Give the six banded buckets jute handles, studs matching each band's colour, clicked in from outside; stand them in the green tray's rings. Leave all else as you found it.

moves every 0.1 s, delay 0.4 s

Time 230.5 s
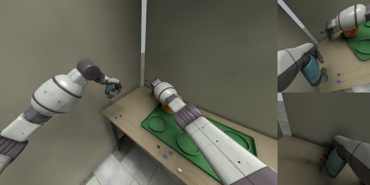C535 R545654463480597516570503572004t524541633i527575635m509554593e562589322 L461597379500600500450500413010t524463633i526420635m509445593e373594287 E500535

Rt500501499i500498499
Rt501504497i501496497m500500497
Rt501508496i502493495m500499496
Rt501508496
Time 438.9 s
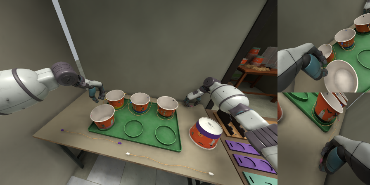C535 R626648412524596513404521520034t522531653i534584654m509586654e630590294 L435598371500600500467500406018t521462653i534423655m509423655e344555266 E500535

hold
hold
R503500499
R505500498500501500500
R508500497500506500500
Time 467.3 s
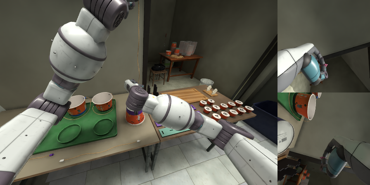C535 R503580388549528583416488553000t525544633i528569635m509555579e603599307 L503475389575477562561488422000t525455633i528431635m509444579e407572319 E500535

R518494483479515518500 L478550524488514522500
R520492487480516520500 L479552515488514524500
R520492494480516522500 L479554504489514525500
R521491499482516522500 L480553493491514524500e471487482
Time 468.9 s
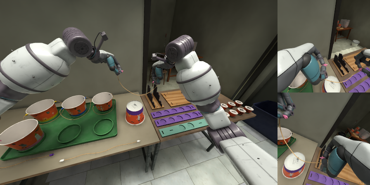C535 R530571380481598500491498600000t524544633i527569636m509556578e606601305 L473562380547588503508499400000t525455633i528431635m509444579e363563291 E500535

L499501500500500501500
R499500500500500500500
hold
hold
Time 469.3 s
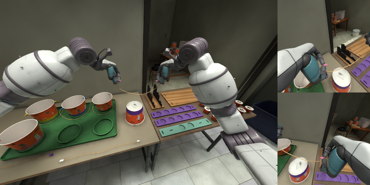C535 R534570379466594500499500600000t524544633i527569636m509556578e613601300 L470571379534594500501500400000t525455633i528431635m509444579e362563291 E500535

hold
L501499500t502492497i501509495
hold
hold
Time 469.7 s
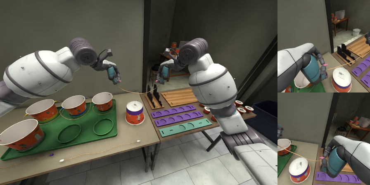C535 R534571379466594500499500600000t524544633i527569636m509556578e613602300 L470571379534594500501500400000t525455633i528431635m509444579e363563291 E500535

hold
hold
hold
hold
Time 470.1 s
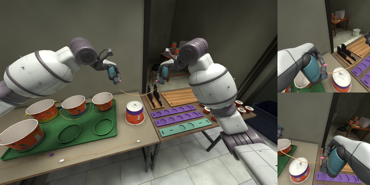C535 R534571379466594500499500600000t524544633i527569636m509556578e613602300 L471570379534594500501500400000t526455633i528431635m509444579e363563291 E500535

hold
hold
hold
B498501504
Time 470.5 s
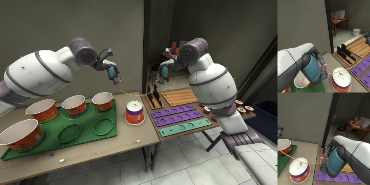C535 R534571379466594500499500600000t524544633i527569636m509556578e613602300 L471570379534594500501500400000t526455633i528431635m509444579e363563291 E500535

B491504515
B481508530
R497497496 B471512545
L495497495 B462515558
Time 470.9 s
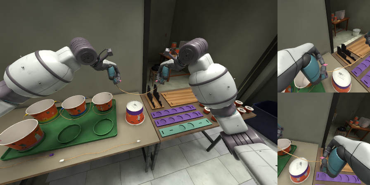C535 R534571379466594500499500600000t524544633i527569636m509556578e613602300 L471571379534594500501500400000t526455633i528431635m509444579e363563291 E500535

B456517567
B454518571
B454517571
B456516568
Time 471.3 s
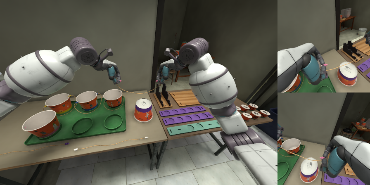C535 R534571379466594499498500600000t524544633i527569636m509556578e613601299 L470571379534594500501500400000t526455633i528431635m509444579e363563290 E500535

B461514560
B469512550
B478509536
B487506521
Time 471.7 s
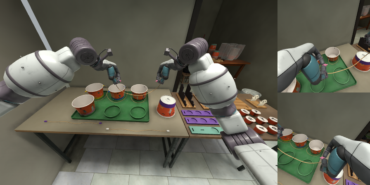C535 R534570379466594499499500600000t524544633i527569636m509556578e613602300 L471571379534594500501500400000t526455633i528431635m509444579e363563291 E500535

hold
hold
hold
Ri502491494
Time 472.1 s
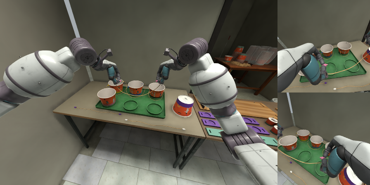C535 R534570379467594500499500600000t524544633i527569636m509556578e614602301 L471570379535594501501501400000t526455633i528431635m509444579e364564292 E500535

hold
hold
Rt500506497i502492495
Rt499503499i501495497
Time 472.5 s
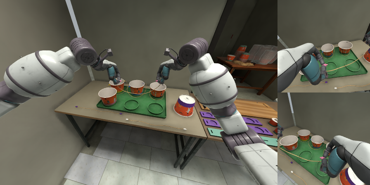C535 R534571379466594499499500600000t524544633i527569636m509556578e613601300 L471571379534594500501500400000t526455633i528431635m509444579e362563290 E500535

Rt499502499i501496497 Lt500493497
hold
hold
Rt500504499m500500501
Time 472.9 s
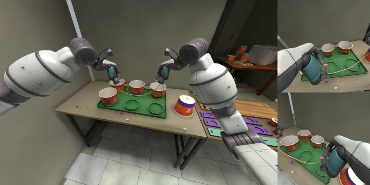C535 R534570379466594500499500600000t524543633i528569635m509556578e613602300 L471571379534594500501500400000t526455633i528431635m509444579e363563291 E500535

hold
hold
hold
hold
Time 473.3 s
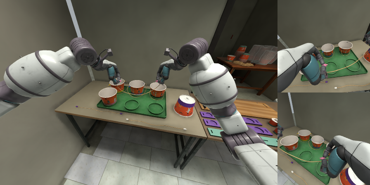C535 R534570379466594500499500600000t523543633i528569635m509556578e613602300 L471571379534594500501500400000t525455633i528431635m509444579e363563291 E500535

hold
hold
hold
hold
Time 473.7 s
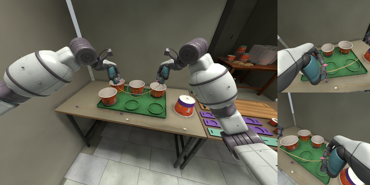C535 R534570379466594500499500600000t523543634i528569635m509556579e613602300 L471571379534594500501500400000t525455633i528431635m509444579e363563291 E500535

hold
hold
hold
hold
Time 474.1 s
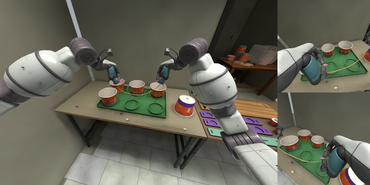C535 R534570379466594500499500600000t523543634i528569635m509556579e613602300 L471571379534594500501500400000t525455633i528431635m509444579e363563291 E500535

hold
hold
hold
Rt501504498i500496498
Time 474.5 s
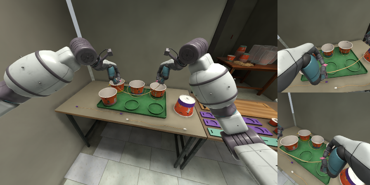C535 R534570379466594500499500600000t523543634i528569635m509556579e613602300 L471571379534594500501500400000t525455633i528431635m509444579e363563291 E500535

hold
hold
hold
hold
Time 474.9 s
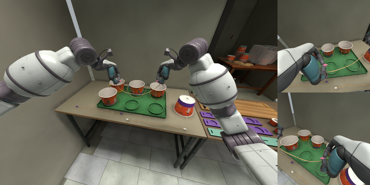C535 R534570379466594500499500600000t523543634i528569635m509556579e613602300 L471571379534594500501500400000t525455633i528431635m509444579e363563291 E500535

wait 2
R493505502 L494505500500498500500
R485512505501500500500 L487512501501496500500
R472522510501499500500 L476522503501494501500
R463530514502499500500 L466529503502492501500
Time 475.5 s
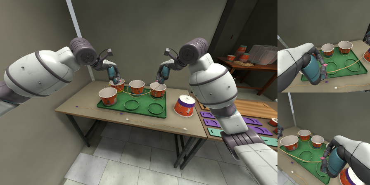C535 R534570379466594500499500600000t524543633i527569635m509556579e613602300 L471571379534594500501500400000t525455633i528431635m509444579e363563291 E500535

R455535516502499500500 L460534504502490501500
R453538516502499500500t501505498i501495497 L459536504502489501500
R453538517503499501500t501506498i501494497 L459536504502489501500e481505471
R453538517503499501500t501507497i501493496 L459537503502489502500e483504472
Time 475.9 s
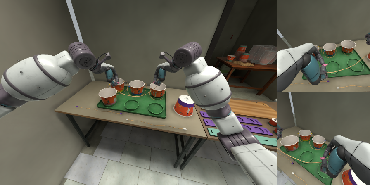C535 R525577382466594500498499600000t524543633i527569635m509556579e606606301 L463577380533594504508501400000t525455633i528431635m509444579e358566284 E500535

R453538517503499501500 L459536504502489502500e485505474
R452538517503499501500t502508496i502491495 L459537504502489502500e488506476
R452538517503499501500 L458537504502488502500e489505477
R452534518503499500500t501509496 L458534504502488502500e490504479
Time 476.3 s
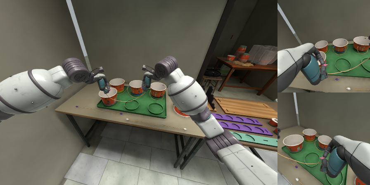C535 R506593389465594502496496600000t524544633i527569635m509556579e594613302 L446592382531595512523504403000t525455633i528431635m509444579e350569272 E500535

R455535516503499500500 L461534504502489502500e492505482
R459533514503499501500 L465531504502491502500e494505485
R471526511 L475525503501493502500e496504490
R482519507 L484517501501495501500
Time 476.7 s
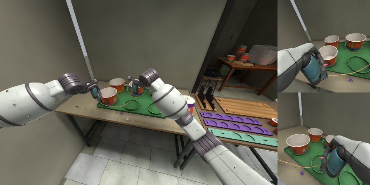C535 R485609396465593504494493600000t525544633i528569635m509556579e580618303 L428608384526595519539508408000t525455633i528431635m509444579e345572262 E500535

R493510503 L493508500
Rt500506498i501493496m500500499
R501499500501500500500t500503499i501495497
hold
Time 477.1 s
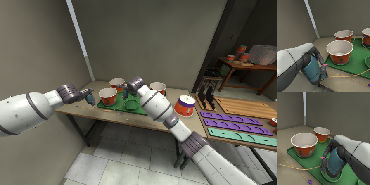C535 R470621402464593506493491599000t525544633i528569635m509556579e571620303 L414620385521595523550510414000t525455633i528431635m509444579e344573257 E500535

hold
hold
R500500500
L500500500
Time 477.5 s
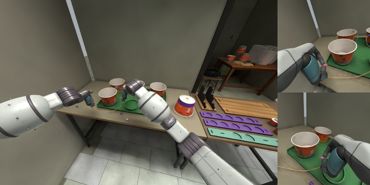C535 R469622402464593507493490599000t525544633i528569635m509556578e570621303 L413621385521595524551511415000t525455633i528431635m509444579e343573257 E500535

hold
hold
hold
hold
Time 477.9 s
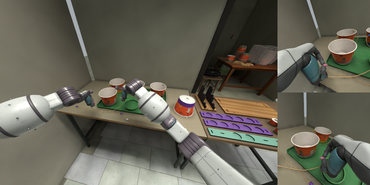C535 R469622402464593507493490599000t525543633i528569635m509556578e570621303 L413621385520595524551511414000t525455633i528431635m509444579e344573257 E500535

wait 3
R498501505 L498501506
R496502512 L496502513500501500500
R493503522 L493503522501503500500
R491504529500501499500 L491505529501504500500
R489505533t500504498m500500501 L490505534501503500500
R489504534t501505498i501494497 L490504535502503500500
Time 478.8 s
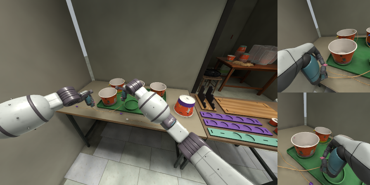C535 R468623404464593507493490599000t525543633i528569635m509556578e568620304 L412622387520595524551511414000t525455633i528431635m509444579e344574259 E500535

R490503532t501506498i501493497e482481514 L491503533e510503517
R491502530t501507497i501492496 L491503530e510501517
R492501528t501508497i501492495 L492502528
R492502525t501509496i501491494 L492502525
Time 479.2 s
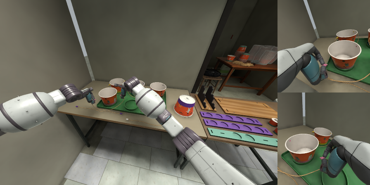C535 R465624416465593506493491599000t524543633i528569635m509556578e560614309 L409623399522595524546512412000t525455633i528431635m509444579e348577265 E500535

R494501519 L494501519
R496501512 L496500512
R499500505t501507497i502492495m500500499 L499499505
Rt500505498i501495497
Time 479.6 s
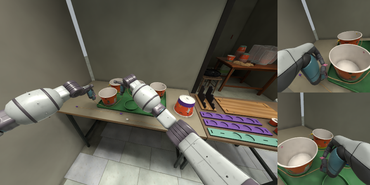C535 R460625429465593506493491599000t525544633i528568636m509556579e552606314 L405625412522594524545512412000t525455633i528431635m509444579e353578272 E500535

R500499500t500504499 L500499500
hold
hold
Rm500500501
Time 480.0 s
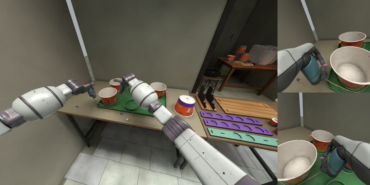C535 R459626433465593507494490599000t525544633i527568636m509556579e550604315 L404625416522594525545512412000t525455633i528431635m509444579e354578274 E500535

hold
hold
hold
hold
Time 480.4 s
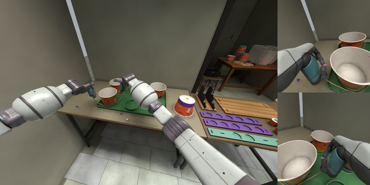C535 R459626433465593507494490599000t524543634i527569636m509556579e550604315 L404625417522594525545513412000t525455633i528431635m509444579e354578274 E500535

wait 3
R497501499500499501500 L503502501499499501500
R494503499500498503500 L506504502
R492504499501498504500 L509505502499498501500
R493504499501498504500 L508505502499497501500
R493502498500498503500 L508503502499498501500
R494501498 L506501502
hold
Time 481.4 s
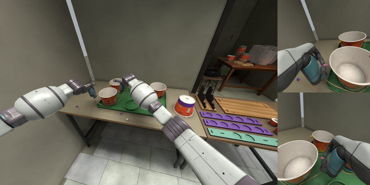C535 R457626433462592507492490599000t524543634i527569636m509556579e549605315 L405626417521595524546512412000t525455633i528431635m509444579e356579276 E500535

R499501499 L501502500
R499502500t501505498
Rt501506497i501494496 L502502500
R499501500t501507497i501493496
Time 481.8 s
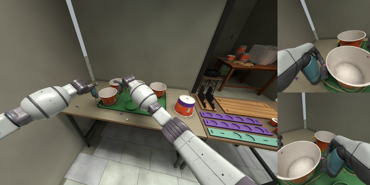C535 R455627432459591506491489599000t524543634i527569636m509556579e548606314 L408627418519595524548512413000t525455633i528431635m509444579e357580278 E500535

Ri502492495
Rt501508497i502491495
Rt501509496i502490494
hold
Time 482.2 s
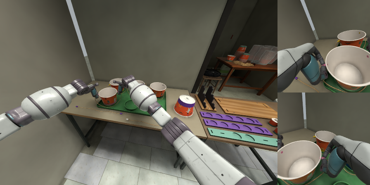C535 R454628432459591506491489599000t524544633i527569636m509556579e548606314 L408628418519595524548512413000t525455633i528431635m509444579e358581278 E500535

hold
R499500500t502514493i503486491 L502500501t502488495i503514491m500500501
R498500499t503519490i504481487 Lt503482491i504519487
R497501499t503520490 L503501501
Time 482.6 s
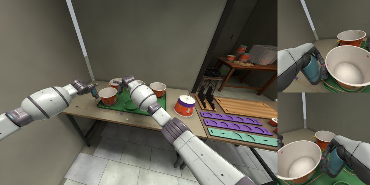C535 R454628432459591506491489599000t524544633i527569636m509556579e548606314 L408628418519595524548512413000t525455633i528431635m509444579e358581278 E500535

R496501499i504480487 L504501501t503481491i505520487m500500499
R492501498 L509502502
R488502496 L513503503
R488502496 L513503503
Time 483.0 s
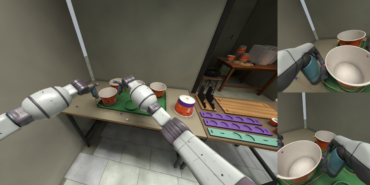C535 R454628432459591506491489599000t524544633i528569636m509556579e548606314 L408628418519595524548512413000t525455633i527431635m509444579e358581278 E500535

R490501497 Lt503481489i504519488
hold
hold
R494501498t502510495i502489494 L505502501t502490496i502511495
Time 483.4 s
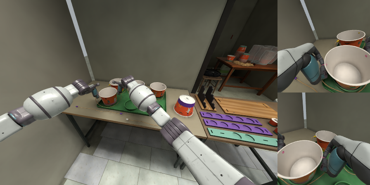C535 R453629432459591506491489599000t523546633i527569636m509556579e547606314 L410628419519595524549512414000t524454633i527431635m509444579e359582279 E500535

R496500499t500501500i500499500 L504501501t500500501i500501500
R497500499t500499500i500501500 L502500500t500501500i499500500
R499499500 L500500500i500499500
R501500500t501498500i500501500 L498501500t501501499
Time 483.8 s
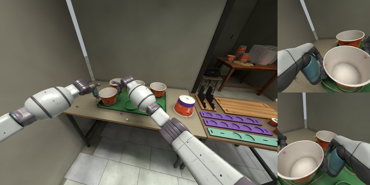C535 R452628432459591506491489599000t523546633i527569636m509556579e547606314 L410628419519595524549512414000t523454632i527431635m509444578e359582279 E500535

R503500501 L497500500t501501499i500499499e498495500
R505499502t500494500i499505499m500500501 L495499499t501505500i500495499m500500501
R507496503t501491500i499510499m500499506 L493497498t501510501i499490499m500501506
R508489502t501493500i499508499m500498509 L492490496t501508501m500502509
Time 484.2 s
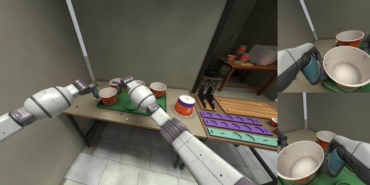C535 R452628432459591506491489599000t523544633i527571636m509556579e547606314 L410628418519595524548512413000t523456633i527429636m509444578e359582279 E500535

R509480501m500498509 L492479496t500504500i499496500m500502509
R509466497t500500501m500500507e511490507 L495465494m500500507
R507455493m500500505e512487508 L498455491t500499500m500499506
R505455492t500501500e508486508 L500455491
